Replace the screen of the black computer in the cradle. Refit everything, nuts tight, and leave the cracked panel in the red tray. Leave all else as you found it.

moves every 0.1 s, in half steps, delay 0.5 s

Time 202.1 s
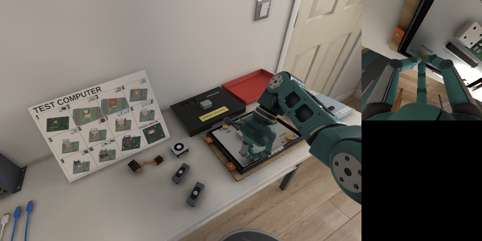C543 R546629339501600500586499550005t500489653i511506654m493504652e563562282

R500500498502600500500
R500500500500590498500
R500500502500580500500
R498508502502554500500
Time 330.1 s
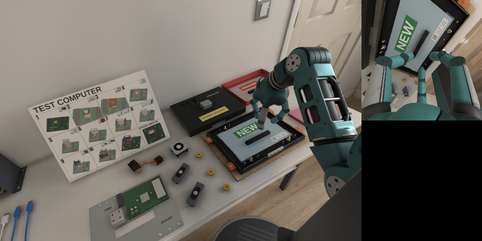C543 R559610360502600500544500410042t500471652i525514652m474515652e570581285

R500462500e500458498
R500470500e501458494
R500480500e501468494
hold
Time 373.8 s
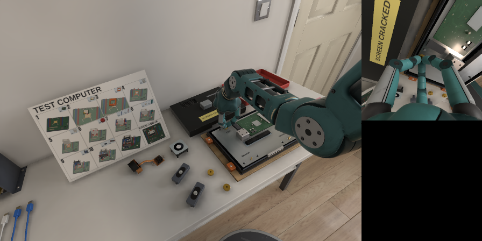C543 R531630379500600501541500409003t500490652i508505652m492505652e556559301

R498500500
R498492500500492500500i507504503m494503503
R498492498500460500500i505503501m495503502
R500494498500428502500i498499498m498501500
R502496498500408502500i496498498m502499498
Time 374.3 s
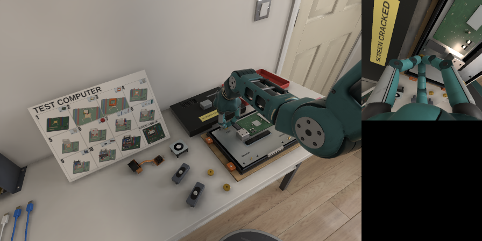C543 R531630379500600501541500409003t500490652i508505652m492505652e556559301

R502498500500398500500m503498498
R499500504502394500500i498499499
R499500506502394502500m502499499
R499500504500394500500
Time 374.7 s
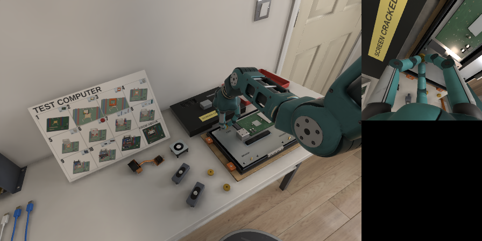C543 R531629379501600500551499414011t500490652i514508655m487507655e557559301

R500500502500394500500
R500500500500394500500
R500500500500398500500
R500508500498430500500
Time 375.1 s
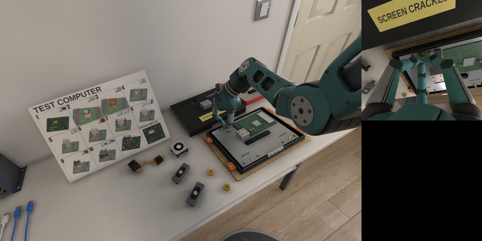C543 R531628378501600500595499468007t500489653i510506653m489506653e558556310

R498520500
R500520500500522500500
R500516498500562500500i500500501
R501514496500588500500m500500501
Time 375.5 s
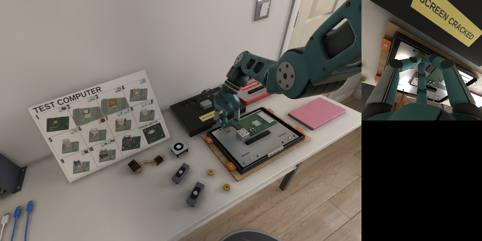C543 R531629379500600501586500551006t500489653i510506652m490506652e556548325

R501514496500600500500i501501502
R501514496500606502500m500500502
R501514496500610502500i502501502
R499516494500610502500i503502502
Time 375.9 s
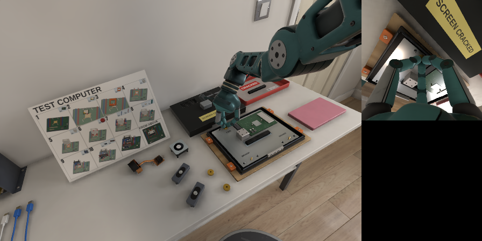C543 R531630379500600501581500559004t500489653i508505651m491505651e554541334

R499516496500608500500
R499516496500606500500
R498516498500598502500i503502502m499501502
R498514498502586502500i504502502
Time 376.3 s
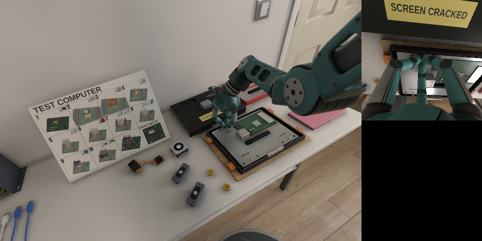C543 R531630379500600500600500493004t500490652i508504652m491505652e557552318

R498504498502556500500
R498492500500520500500m498501502
R498490500500474500500
R498492500502436502500i500500499m499501500
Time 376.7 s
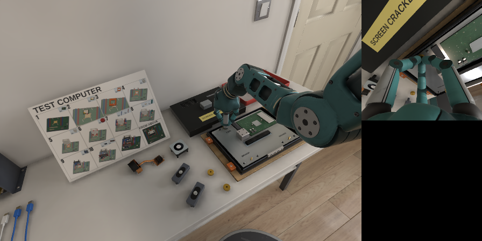C543 R531630379501600500568499426003t500490652i508505652m491505652e557557305

R500498498502414502500i498499499m500500499
R502498500500402500500
R502498502500396500500
R499500504500394500500
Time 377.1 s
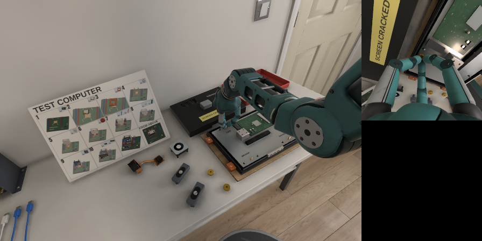C543 R531629379500600499544499410006t500489653i511506654m491505654e556559301

R499502504502394500500
R500500502500394502500
R500498500500394502500
R502498500500394500500
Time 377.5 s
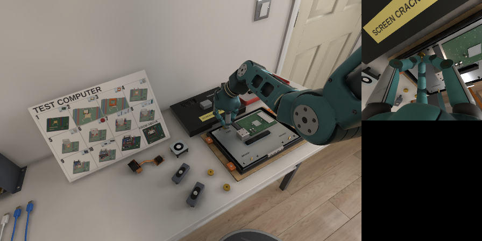C543 R531628378501600500589499454005t500489653i510506653m490505653e558557306

R500506500500416500500
R498518502498456500500
R498522500498508500500
R500516498500554500500
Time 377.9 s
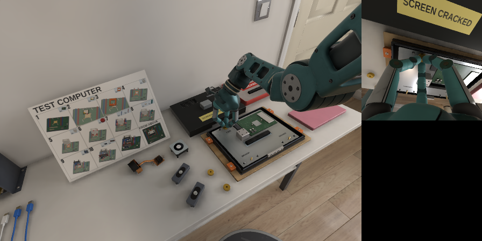C543 R531628379500600500596500528005t500489653i509505653m490506653e557551320

R503516497500582500500
R501516496500596500500i502501501
R501516496500604500500
R501514496500610500500i503502501
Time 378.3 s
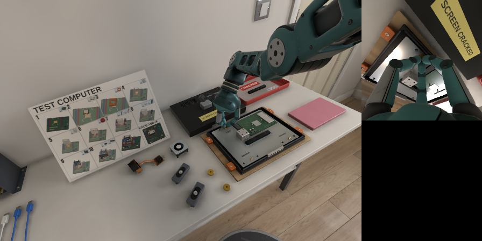C543 R531630379500600500573500569004t500489653i508505652m491505652e553540334

R499514496500610502500i503502502
R499514496500608502500
R499514496500606502500i504502502
R498514498500600500500m498501502
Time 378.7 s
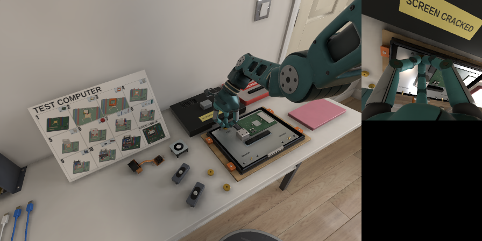C543 R531630379500600500596500527003t500489653i508504652m491505652e556549324

R498514498500592500500
R496514499502566500500i504503503
R496514499502534502500m498501503
R498514500502510502500t500499500i505503503m497502503
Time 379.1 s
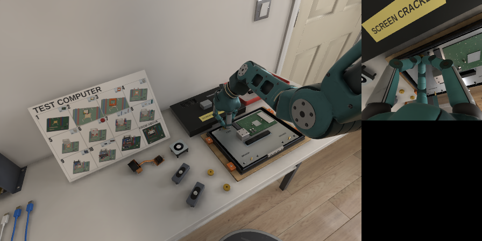C543 R531630379500600500588499453003t500489653i508505651m491505651e557556308

R498514500
Ri505503503
R498506500500502500500
R498494500t500501500m496503503
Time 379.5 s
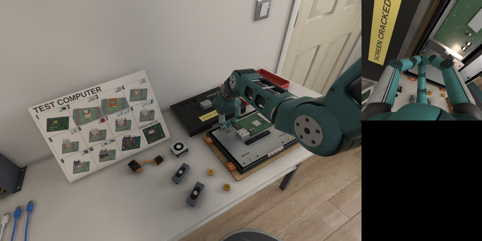C543 R531630379501600500544499410003t500489653i508505651m492505651e556558302

R500490500500480500500i505503503m495503503
R500492498500444500500i502501501m497502501
R500496498500418502500i498499499m501499499
R500498498500402502500i497498498m503499498
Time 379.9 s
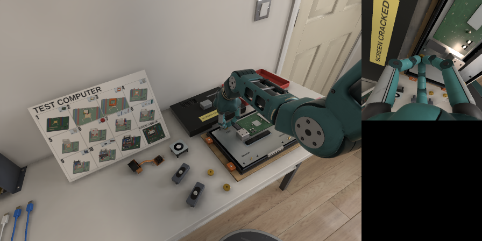C543 R531630379500600500541500409004t500489653i509505652m492505652e556559301

R502498502502390500500i497498498
R499500504502384500500
R499500504500384500500
R499500504500386500500
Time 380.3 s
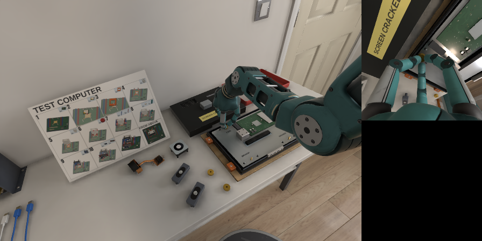C543 R531629379501600500562499422010t500489653i513508655m488507655e557559301

R500500502500392502500
R500512500498430502500
R500522498498480500500
R500518498500542500500
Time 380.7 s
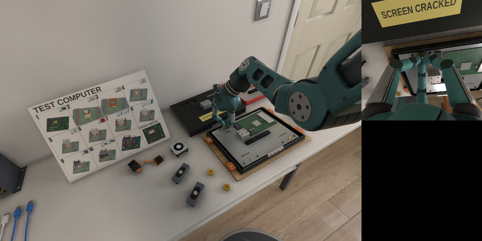C543 R531629379500600500599500489006t500489653i510506653m490506653e558555311

R500516498500590498500
R500516498500614500500
R500516498500618500500
R500514498500616500500
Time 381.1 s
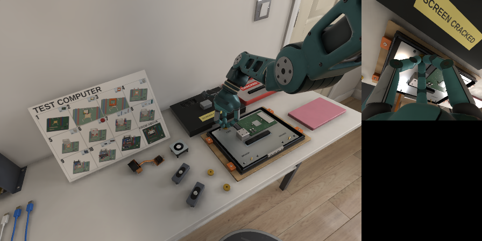C543 R531630379500600500587500549005t500489653i509505652m490505652e556546327

R500514498500612500500
R500514498500604500500i502501502
R500514498502594500500
R498510498502580500500m500500502
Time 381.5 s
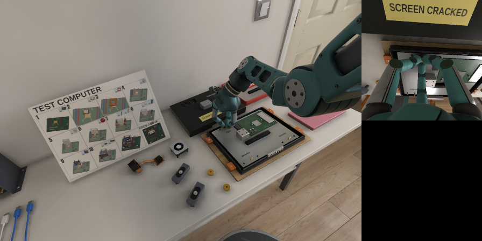C543 R531630379500600500599500489004t500489653i509505652m491505652e557552317

R498498498502546500500
R498490498502506500500
R500490500502462500500m499501501
R500494500500430500500i500500499m500500499
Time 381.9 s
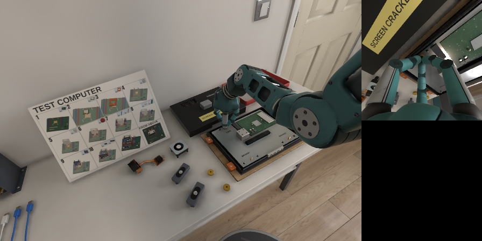C543 R531630379501600499565499424004t500489653i508505652m491505652e557558305

R502496500500408502500m500500499
R502498502500394502500
R499498504502386502500
R499500504502384500500
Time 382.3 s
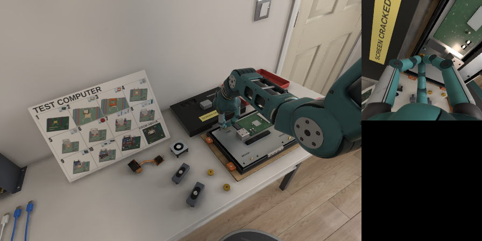C543 R531629379501600500546499411005t500489653i510506653m491505654e556559301

R499500504502384500500
R500500502500386500500
R500506500498414500500
R500520500498458502500
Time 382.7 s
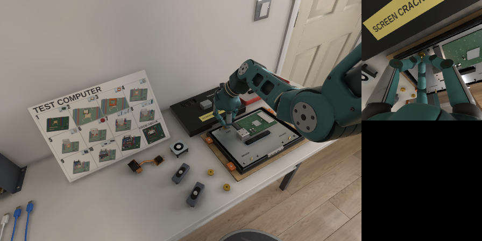C543 R531628378500600499592499461005t500489653i510506652m491505653e558557307

R500522500500518500500
R502516500500572498500
R500514498500606500500
R500514498500618500500i501500501
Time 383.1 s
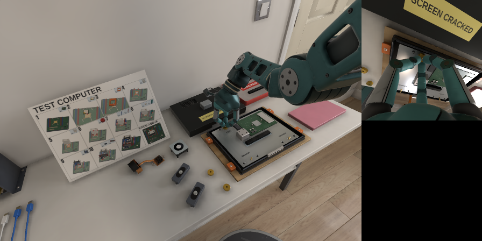C543 R531629379500600501595499532005t500489653i510506652m491505653e556549322

R500514498500618500500
R500514498500614500500i501501502m499501502
R500514498502608500500
R501514496502598500500
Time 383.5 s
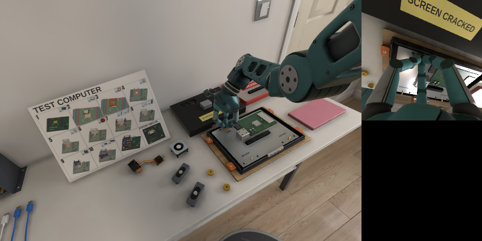C543 R531630379501600500598499519004t500489653i509505651m491505651e556548324

R501514496500588500500i502501502
R498514498500560502500m498501502
Ri503502502
R498514498502508500500
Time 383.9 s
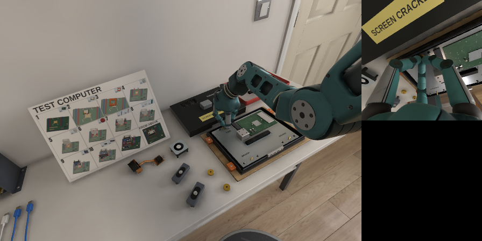C543 R531630379501600499581499441004t500490653i508505652m491505652e557556308

hold
hold
R500502500i504502502m497502502
R500490500500494500500
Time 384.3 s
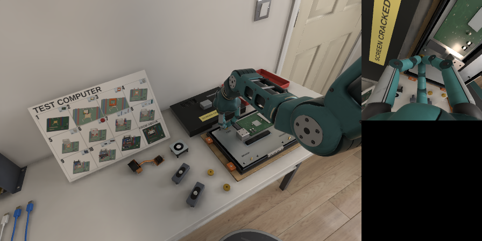C543 R531630379500600500542500409003t500490653i508505652m491505652e556558302

R500490498500464500500
R500492498500434502500i500500499m499500500
R500496500500412502500i498499499m501499499
R500498502502396500500
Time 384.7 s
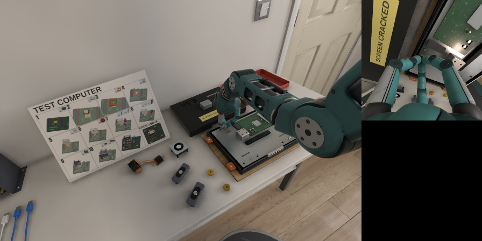C543 R531630379500600500540500409003t500490653i508505652m492505652e556559301

R499500504502388500500
R499500504500384500500
R499500504500384500500
R500500502500384502500
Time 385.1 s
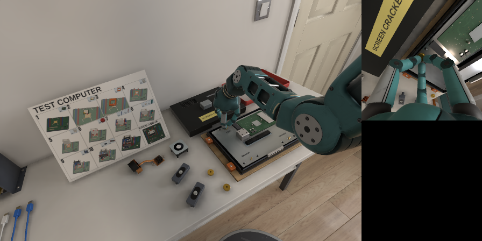C543 R531629378500600499567499426007t500490653i511506653m489506654e557559302

R500504500500406502500
R500516500500450500500
R500522498498506500500
R502516500500562500500
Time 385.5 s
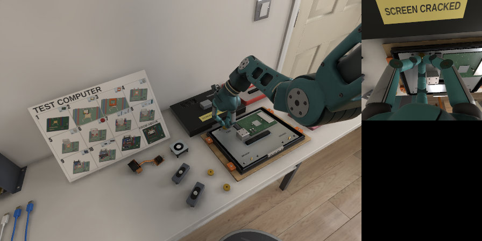C543 R531629379501600500599499487006t500489653i510506653m490506653e558554313

R502516498500600500500
R500516498498616500500
R500516498498618500500m500500501
R501516496500616500500
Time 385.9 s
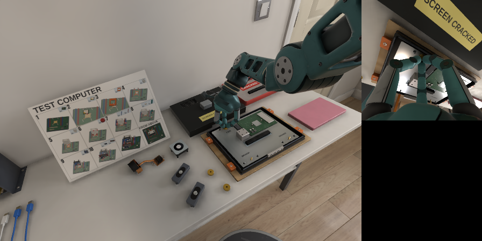C543 R531630379500600500588500548005t500489653i509505652m490506652e555546327

R501516496502610500500i502501501
R501516496502600500500
R498514498500592500500m500500501
R498506500500566500500
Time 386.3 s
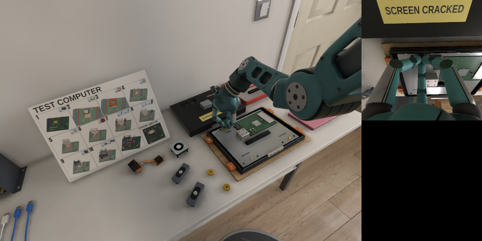C543 R531630379500600500598500481004t500489653i508505652m490506652e557553316

R500492500502532500500i503502502m500500502
R500488500502488500500
R498490500502446500500i501500501
R500494500500418500500i499499500m500500499
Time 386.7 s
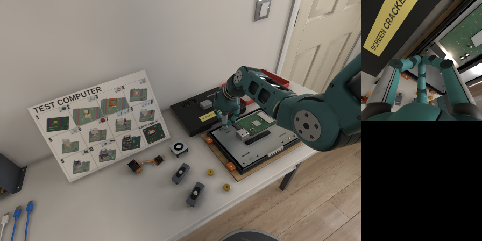C543 R531630379500600500559500420004t500489653i508505652m491505652e557558304

R502498500500402500500
R502502502502398502500i499499499
R499514504502432502500
R499522504502480502500
